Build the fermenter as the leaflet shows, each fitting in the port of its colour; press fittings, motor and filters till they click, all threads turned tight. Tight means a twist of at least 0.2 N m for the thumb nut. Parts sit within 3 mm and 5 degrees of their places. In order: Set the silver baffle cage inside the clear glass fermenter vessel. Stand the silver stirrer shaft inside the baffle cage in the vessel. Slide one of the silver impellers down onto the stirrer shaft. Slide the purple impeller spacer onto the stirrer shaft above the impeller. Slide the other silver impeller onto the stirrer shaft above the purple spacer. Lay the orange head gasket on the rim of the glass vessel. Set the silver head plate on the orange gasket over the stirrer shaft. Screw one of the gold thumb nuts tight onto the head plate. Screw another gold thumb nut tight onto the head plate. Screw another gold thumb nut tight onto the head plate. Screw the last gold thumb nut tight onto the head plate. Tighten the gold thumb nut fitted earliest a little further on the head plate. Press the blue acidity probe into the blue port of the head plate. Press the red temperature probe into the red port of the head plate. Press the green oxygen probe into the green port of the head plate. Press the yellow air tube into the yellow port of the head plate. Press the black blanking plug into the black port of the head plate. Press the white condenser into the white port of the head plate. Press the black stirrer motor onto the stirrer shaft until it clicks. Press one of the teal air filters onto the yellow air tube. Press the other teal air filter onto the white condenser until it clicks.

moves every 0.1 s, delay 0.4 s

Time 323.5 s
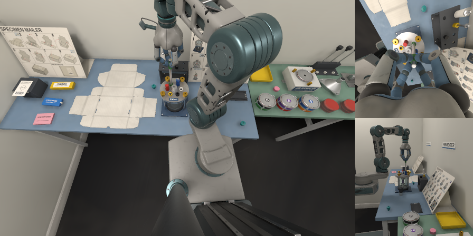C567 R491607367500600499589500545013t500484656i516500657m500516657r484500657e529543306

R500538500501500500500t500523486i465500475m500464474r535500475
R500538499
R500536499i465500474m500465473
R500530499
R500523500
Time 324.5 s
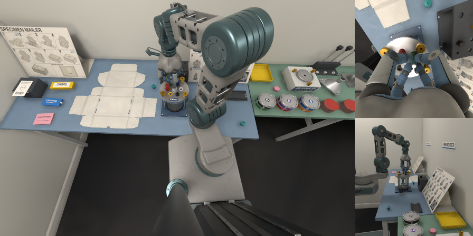C567 R491635366500600500589500545011t500485656i515500656m500515656r485500656e526543310

hold
R501507499
R501502499
R501501499
hold
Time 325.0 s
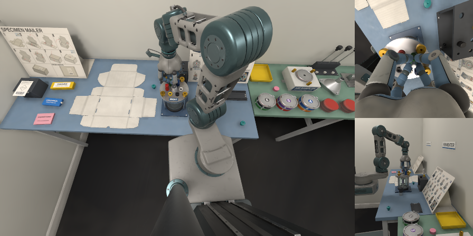C567 R490636367500600501589500545011t500485656i515500656m500515656r486500656e526543311

hold
R500500500500500500500
hold
hold
hold
Rt500519488i470500479m500469479r530500479
Rt500508496i486500493m500486493r514500493
R501501500t500499500i501500500m500501500r499500500
Rt500498500i502500500m500502500r498500500
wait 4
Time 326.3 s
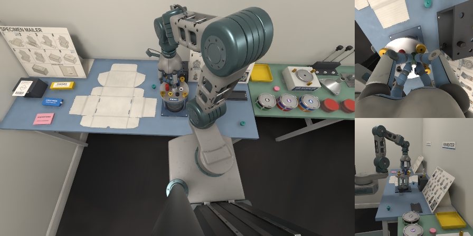C567 R490636366500600501589500545014t500483656i517500657m500516657r484500657e526543310

R500499500i499500499
R500491500t500501499
R500481500i498500499
R500470504
R499465510499499500500t500499501i501500501m500501500r498500500
R499472524499489500500t500498502i502500502m500502501r498500501
R498485537500475499500t500497502i503500502m500503501r497500501
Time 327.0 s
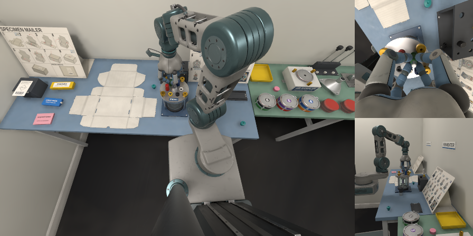C567 R491635366500600500589500545016t500482656i518500656m500517657r483500656e527543309

R498496546500460499500i502500501
R497502548500449500500
R498505547500444501500i501500500
R498505547500443501500
R498505547500447500500
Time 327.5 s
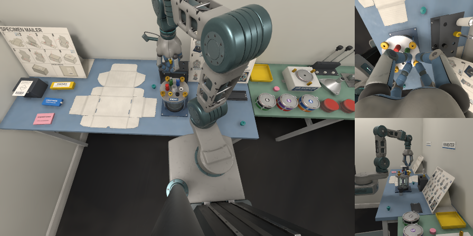C567 R490621376500600500580500560019t500481657i519500657m500519657r481500657e526543314

R498506546501451500500
R498509542501450501500
R498512536501448501500
R499517527501462500500
R499521517501483500500
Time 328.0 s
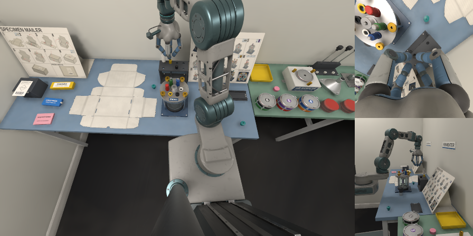C567 R488622400500600499497501600021t500480657i520500658m500520657r480500657e521550337

R499521508
R500518503
R500511500
R500505499
hold
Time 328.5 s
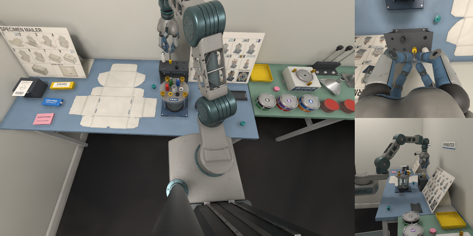C567 R488630417500600499433501574021t500480657i520500658m500520658r480500657e517560352

hold
R500510500t500499500i501500500m500501500r499500500
R500521500
R500527500t500499500m500501500r499500500
R500526500
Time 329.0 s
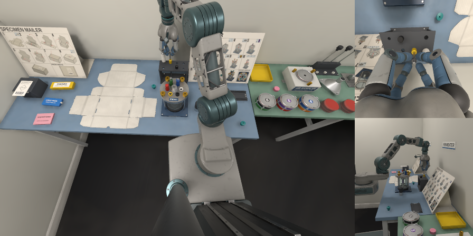C567 R487635418500600500433500574021t500480657i520500658m500520658r480500657e517561353

R500523500
R500518500
R500510500
hold
hold
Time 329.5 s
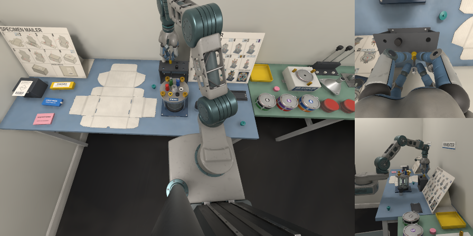C567 R487645418500600500433500574023t500479657i521500658m500521658r479500657e517562354

hold
Rt500505500i495500500m500495500r505500500
hold
Rt500505500i495500500m500495500r505500500
Rt500505500i495500500m500494500r505500500
Rt500502499i496500498m500496498r504500498
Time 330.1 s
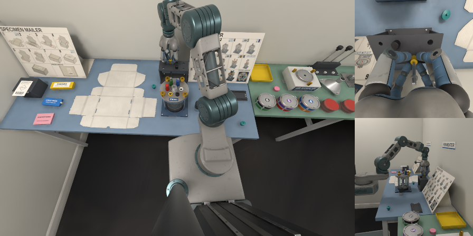C567 R487650418500600500433500574023t500479657i521500658m500521658r479500657e516564355

Rt500504497i491500495m500491495r508500495
Rt500507495i487500492m500487492r512500492
Ri488500493r512500494
R500490500i489500494m500488494
R500474500r511500495
R500457500
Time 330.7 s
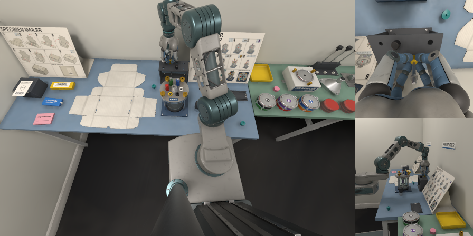C567 R487650418500600500433500574014t500484657i517500658m500517658r483500658e516564355

R500445500
R500438499
R500436497
R500440487499502500500
R500448471499506500500
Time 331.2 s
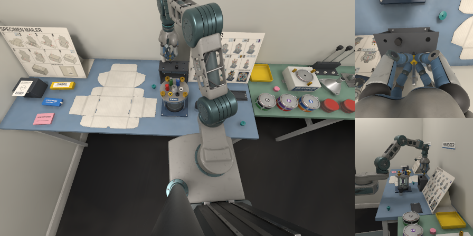C567 R487640418500600500433500574013t500484656i516500657m500516657r484500657e517561353

R501456456500511500500
R502465445500515500500
R502472441499517499500
R502476440499517499500
R502477440499518500500
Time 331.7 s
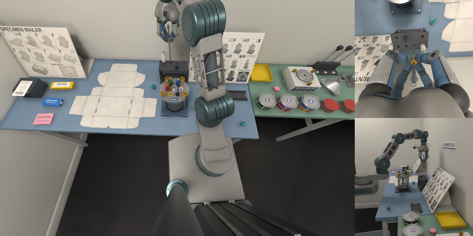C567 R488609412500600500436500577013t500484656i516500657m500516657r484500657e517556347

R502477439499518500500
R501480438499517500500
R501485439499517499500
R502497445499517499500
R502513457499516500500
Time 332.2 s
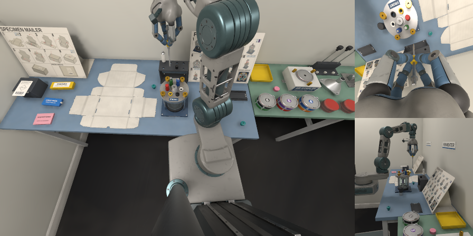C567 R489594382500600501462499592013t500484656i516500657m500516657r484500657e526544321

R501524473498513500500
R500527488498509500500
R500521497499505500500
R500510499
hold
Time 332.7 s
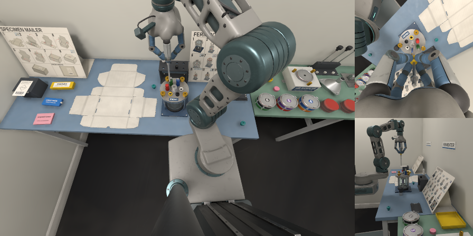C567 R490590354500600501491499600013t500484656i516500657m500516657r484500657e535545300

hold
hold
R500513502e497501498
R501525504
R500526503
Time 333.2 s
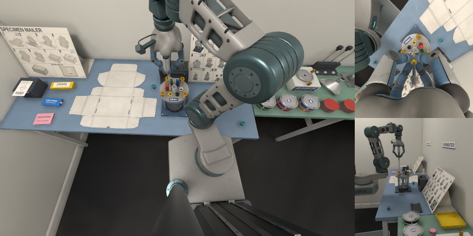C567 R490599350500600500500500600013t500484656i516500657m500516657r484500657e537546297

R501520501
R501511500
hold
hold
hold
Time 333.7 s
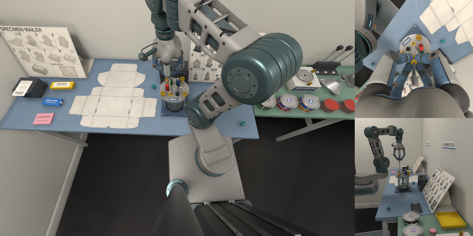C567 R490607351500600500500500600013t500484656i516500657m500516657r484500657e536546296

R500514499t500512494i480500488m500479487r521500488
R500528499t500520488i468500478m500467477r532500478
R500536499t500523486i465500474m500464473r536500474
R500538498m500464473r535500474
R500539498
R500537498
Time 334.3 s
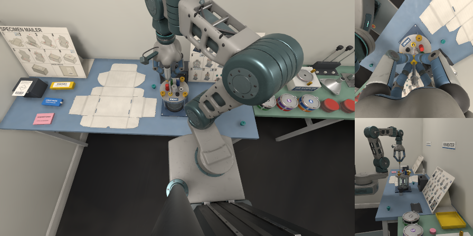C567 R490611351500600500500500600013t500484656i516500657m500516657r484500657e536546296

R500530499
R500523499
R500516500
R500511500
R501510499
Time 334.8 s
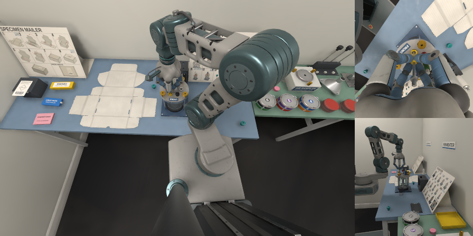C567 R490631350500600500500500600011t500485656i515500656m500515657r485500656e534545298

R501512499
R501512500
hold
R501507500
R501502499
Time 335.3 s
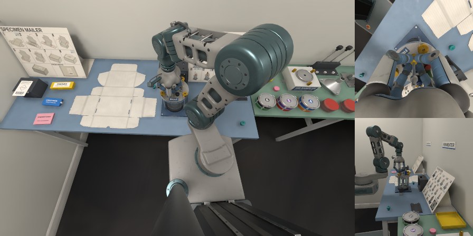C567 R490638351499600501500499600011t500485656i515500656m500515656r485500656e532544300

R501501499
hold
hold
R500500500500500500500
hold
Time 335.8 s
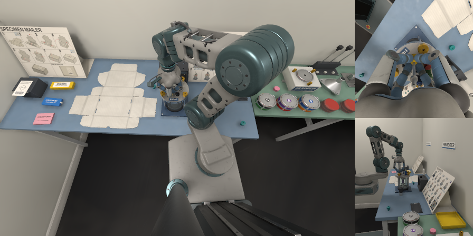C567 R490638350500600500500500600011t500485656i515500656m500515656r485500656e533544299

hold
hold
Rt500520488i469500479m500469479r530500479
Rt500508496i486500493m500486493r514500493
R501501500t500499500i501500500m500501500r499500500
Rt500498500i502500500m500502500r498500500
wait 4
R500499500i499500499
R500486500
R500469500
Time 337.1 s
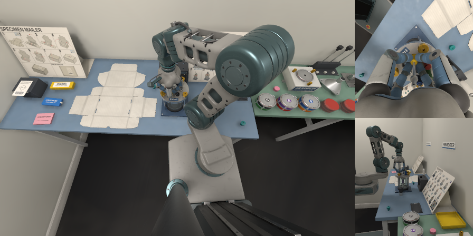C567 R490638350500600500500500600016t500483656i518500657m500518657r482500656e533545299

R500452500i500500499
R500443502t500498501i502500501m500501500r498500501
R503454520499500499500m500502500
R506473542t500498501i502500502r498500501
R508494558t500498501i502500501m500502501
R509509563r499500500
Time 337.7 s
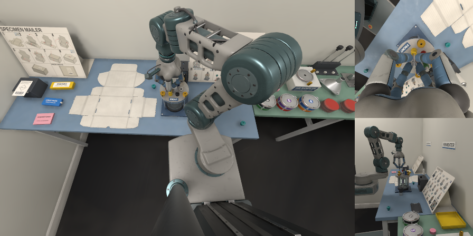C567 R490623350499600501500499600016t500483656i517500656m500518657r482500656e536546296

R510516564r499500500
R510518565r499500500
R509520564
R509522560
R507528548
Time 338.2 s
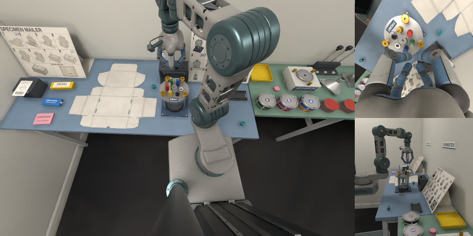C567 R493615375500600499500501600022t500480658i520500658m500520658r480500657e529543310

R505535533
R503535517
R502530507
R501519502
hold
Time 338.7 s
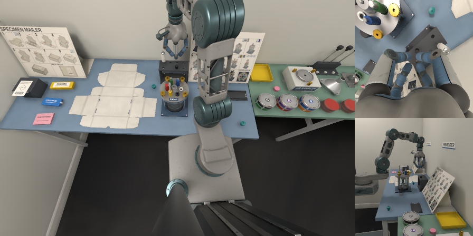C567 R497627403501600499500501600022t500480658i520500658m500521658r480500657e522549336

hold
hold
R500515500t500499500i501500500m500501500r499500500
R500528500
R500532500
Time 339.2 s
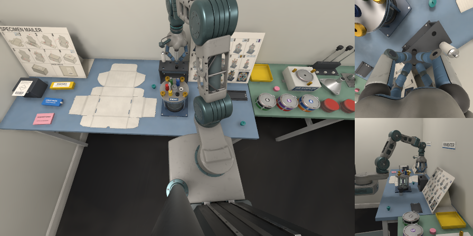C567 R498638407500600500500500600022t500480658i520500658m500521658r480500657e521552342

R500525500
R500515499
hold
hold
hold
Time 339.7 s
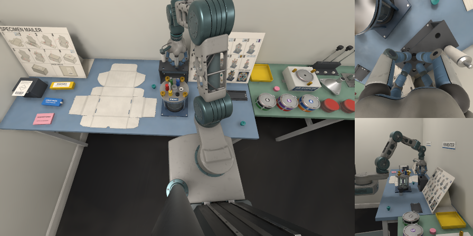C567 R498648406500600500500500600024t500479658i521500658m500521658r479500657e520553345

Rt500505500i495500500m500494500r505500500
hold
Rt500505500i495500500m500494500r505500500
Rt500506500i494500500r505500500
Rt500502499i496500499m500496498r503500499
Rt500505497i492500496m500491495r507500496
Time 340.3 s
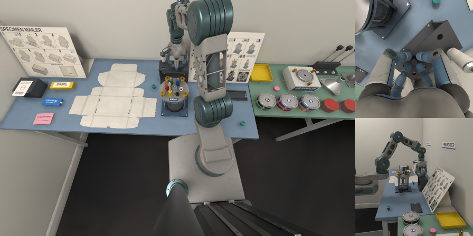C567 R498651406500600500500500600022t500480658i521500658m500521658r480500657e520554346

Rt500508495i488500492m500486492r512500493
Ri487500492r512500493
R500491500i488500493
R500475500i488500494
R500460494500502500500
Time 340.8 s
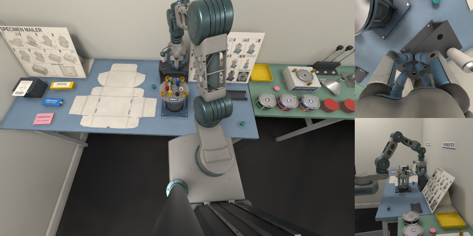C567 R497650406500600500500500600014t500484658i517500658m500517658r483500658e520554346

R500451484500505500500
R501452469500509500500
R501462454500512500500
R502471444500514500500
R501475441499515500500
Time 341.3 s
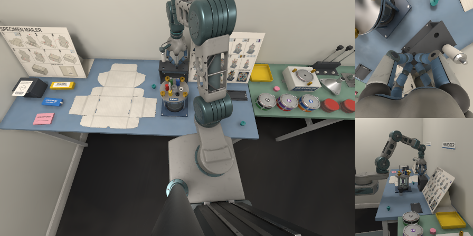C567 R498641406500600500501500600013t500484657i516500657m500516657r484500657e521552342

R501477440499514500500
R502478440499513500500
R502483440499513500500
R501492442498513500500
R501508454498511500500e516512466
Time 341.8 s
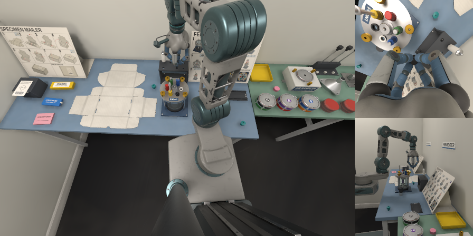C567 R498622382500600501522499597013t500484657i516500657m500516657r484500657e527543317

R501526473
R501535489
R500532497
R500521499
R501509499
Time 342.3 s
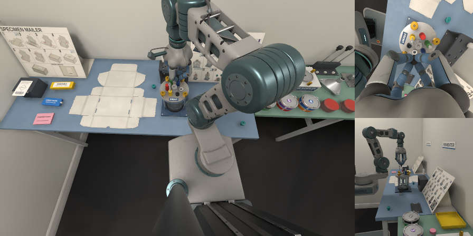C567 R499616353499600501543499590013t500484657i516500657m500516657r484500657e537547291

hold
hold
R499508500
R498516500500500499500
R498516500
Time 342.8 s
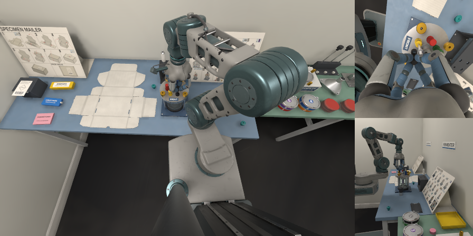C567 R500629350500600500545500589013t500484657i516500657m500516657r484500657e537547290

R499512499
hold
R500502500
hold
hold
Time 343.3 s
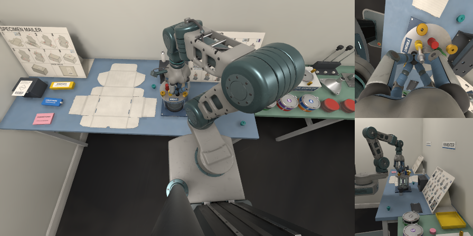C567 R499634350500600500545500589013t500484657i516500657m500516657r484500657e535546292

R501505500t500510495i484501492m500484492r514501493
R501509500t500518489i473500483m500473483r526500484
R501511500t500524484i464500474m500463474r535500475
R501511500t500524484i464500473m500463473r535500474
R501513500
